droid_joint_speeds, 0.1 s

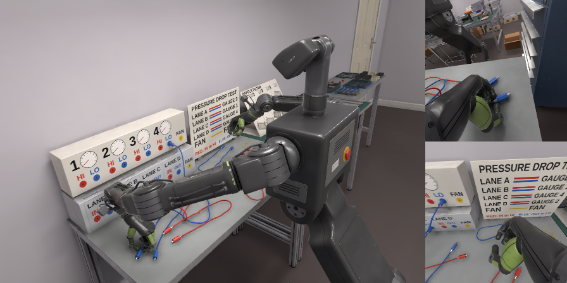R joints 59 66 -57 123 57 -62 91, 487 -192 186, 12 57 -81, 94 -33 -10, 4, tips 18 33 106, 18 61 108, 6 43 74, -10 40 67, -21 39 60. L joints 71 46 -92 56 98 -108 -137, 407 424 -2, -14 28 -95, 89 45 0, 4, tips 17 -33 106, 18 -61 108, 6 -43 74, -10 -40 66, -22 -39 60. Torso joints 427. Base. Camera -299 785 738, 62 -66 -42, -75 -66 -6

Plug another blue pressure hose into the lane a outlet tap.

[0.00, 0.00, 0.00, -0.01, 0.00, 0.00, 0.00, 0.96, 0.000, 0.000, 0.000, 0.000, 0.000, 0.000, 0.000, 0.000, 0.000, 0.000, 0.000, 0.000, 0.000, 0.000, 0.000, 0.00, 0.01, 0.00, 0.02, 0.00, 0.00, 0.01, 0.96, 0.000, 0.000, 0.000, 0.000, 0.000, 0.000, 0.000, 0.000, 0.000, 0.000, 0.000, 0.000, 0.000, 0.000, 0.000, 0.000, 0.000, 0.000, 0.00]
